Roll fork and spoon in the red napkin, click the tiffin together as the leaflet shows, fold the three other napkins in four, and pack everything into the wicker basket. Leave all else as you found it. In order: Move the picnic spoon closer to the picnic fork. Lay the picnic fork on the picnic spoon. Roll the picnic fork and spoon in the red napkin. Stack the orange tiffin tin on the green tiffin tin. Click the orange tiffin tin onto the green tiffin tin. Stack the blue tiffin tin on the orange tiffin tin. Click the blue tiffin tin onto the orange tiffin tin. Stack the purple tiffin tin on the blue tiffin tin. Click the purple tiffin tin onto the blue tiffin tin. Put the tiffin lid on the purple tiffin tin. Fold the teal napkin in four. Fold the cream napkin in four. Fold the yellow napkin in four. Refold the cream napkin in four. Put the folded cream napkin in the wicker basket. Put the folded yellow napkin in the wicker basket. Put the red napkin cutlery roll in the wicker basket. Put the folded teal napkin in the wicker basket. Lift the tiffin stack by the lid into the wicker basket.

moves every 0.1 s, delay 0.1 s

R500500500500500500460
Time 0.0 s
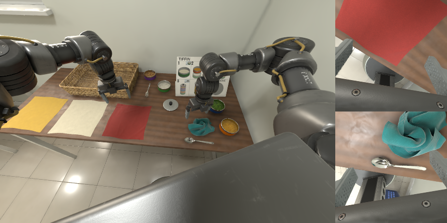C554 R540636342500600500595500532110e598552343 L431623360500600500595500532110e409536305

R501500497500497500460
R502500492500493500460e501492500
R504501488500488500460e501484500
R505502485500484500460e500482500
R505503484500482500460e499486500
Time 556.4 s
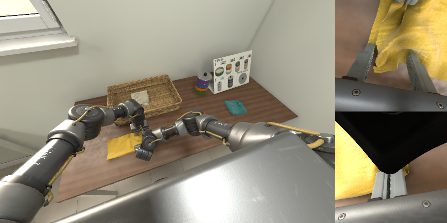C554 R460694324480582554595502532002e532617319 L453695342497600499405497468050e428588302

L500502499
hold
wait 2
L500501500
L500502500
L500503500
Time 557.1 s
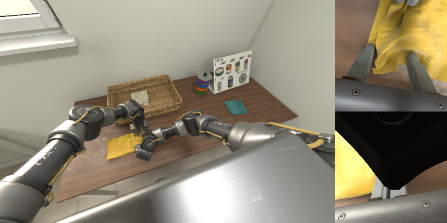C554 R460694324480582554595502532002e532617319 L453696342497600499405497468050e428589302

hold
hold
hold
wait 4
L499503500499500501495
L498503499
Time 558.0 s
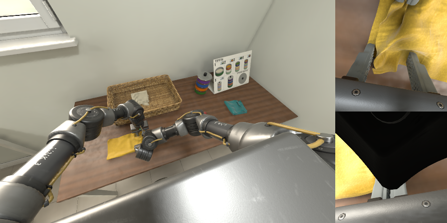C554 R459694324480582554595502532002e532617319 L453696342497600499405497468050e428589302

L497503499
L496503499500500502495
L495503498
L495503498499500502495
L495503498
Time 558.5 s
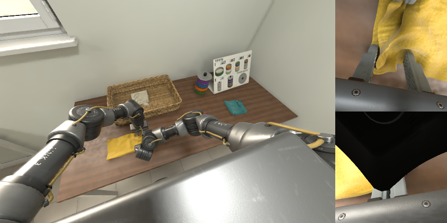C554 R459694324480582554595502532002e532617319 L452696342497600499405497469040e428589302

L495503498499499502495
L495503498
L495503498499500502495
L495503497
L495503497499500501495
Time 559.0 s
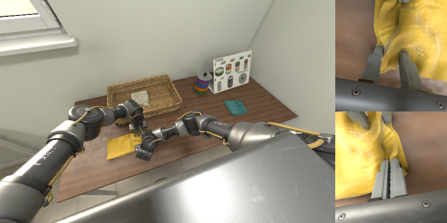C554 R459694324480582554595502532002e532617319 L451696341495600498405495468026e428589302

L495503498
L495503498500500502495
L495503498
L495503498499500502495
L495503498
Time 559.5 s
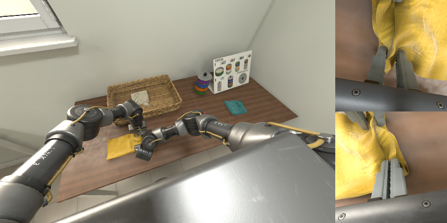C554 R459694324480582554595502532002e532617319 L449696341494600498405493468012e427589302

R500501500 L497503499499500501497
hold
L498503499500500500497
hold
hold
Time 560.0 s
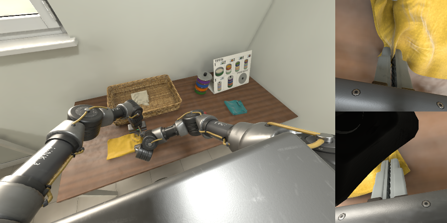C554 R459694324480582554595502532002e532617319 L448696340493600498405493468004e427589302

hold
L499503499499500501497
hold
hold
R498495499e498500499 L497498499500500499505
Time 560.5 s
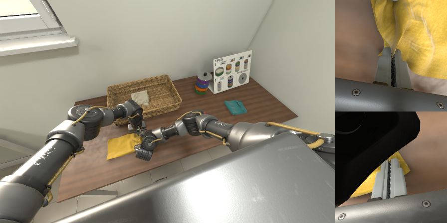C554 R459694324480582554595502532002e532617319 L448696340493600497405492468003e427589302

R497490498e498502497 L496492498
R495488498 L495488499501500498500
R496488499500500499500 L496486499501500498500
R496487498 L497486498
R496487498 L497487498500500498500
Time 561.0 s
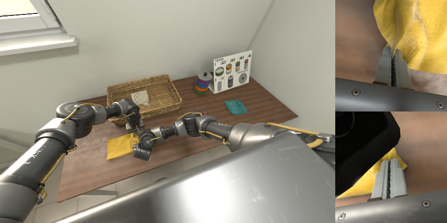C554 R458689323481582554595501532002e532618318 L447691340495600498405495468003e420585303

R496488499 L497487499
R497489498500500499500 L496488499500500498500
R498493499 L498492500
L499497500
hold
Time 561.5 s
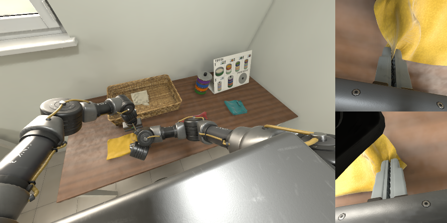C554 R456683322482582554595500532002e532622313 L445685339498600499405498468003e414580303

hold
hold
hold
L500501499
L500501499
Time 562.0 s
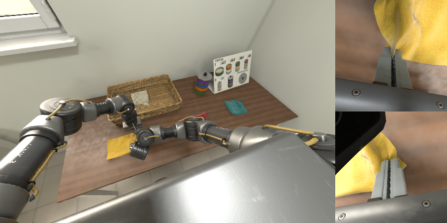C554 R456683322482582554595500532002e532622313 L445685339498600498405497468003e414580303

hold
hold
R496492498 L496492500502499500500
R491483495501498500500 L491484500504497501500
R488475492501497500500 L487476500505496501500
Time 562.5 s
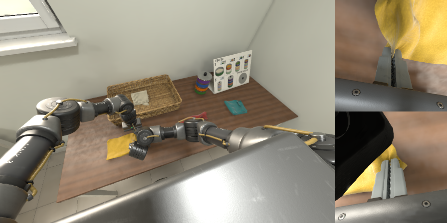C554 R455681322481582554595500532002e531623312 L444683339498600500406498467003e412580302

R486470492500497500500 L486471500506496501500
R487467493500496500500 L486469500506495501500
R490467495501495500500e494514470 L488469499506494502500
R494470498503493500500e500509482 L491471499507492502500
R498474500506491500500 L493474499507491502500
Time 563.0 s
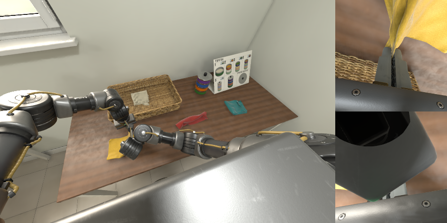C554 R449665319477582553592500540002e528631298 L437668339494599511409500458003e399570301

R500477501507490501500 L493475499507490501500
R500479502507490501500e510499510 L493476499507490501500
R499481502507490501500e510497513 L494477499507490501500
R500482502507489501500e508496513 L495478499507490502500e497484500
R501483502507489501500e508495514 L495479499507489502500e501480502
